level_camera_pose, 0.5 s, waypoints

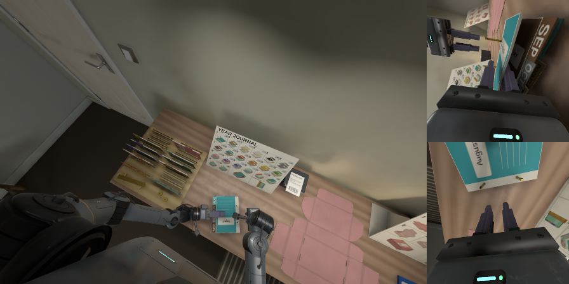R 177 883 -58, -4 100 0, 1 0 100, 24. L 46 933 -42, 98 19 -1, -19 98 0, 20. Base. Head 29 68. Camera 982, 0 93 37, 100 0 0
R544721236496600500501500600024 L512733239598519499481598500020 B500500500 E500500

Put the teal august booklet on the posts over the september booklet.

L493726242598518499482598507020
